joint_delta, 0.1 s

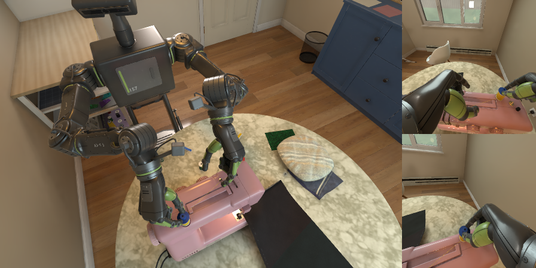R joints 93 12 -65 64 45 -86 90, 689 -56 350, 28 36 -89, 79 -61 1, 4, tips 15 33 125, 16 60 126, 7 44 65, -10 42 57, -22 42 52. L joints 79 18 -39 83 42 -89 76, 642 69 384, 23 -56 -79, -93 -38 0, 32, tips 15 -14 124, 15 -79 125, 6 -44 74, -10 -40 66, -21 -39 60. Torso joints 359. Base. Camera 833 -36 884, -53 21 -82, 42 90 -5

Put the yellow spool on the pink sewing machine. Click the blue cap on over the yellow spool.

R492501498502496505503496t502519493i503481492m500501499r500500500l500500500 L500500500498500501499501t500500500i500500500m500500500r500500500l500500500 B500500500
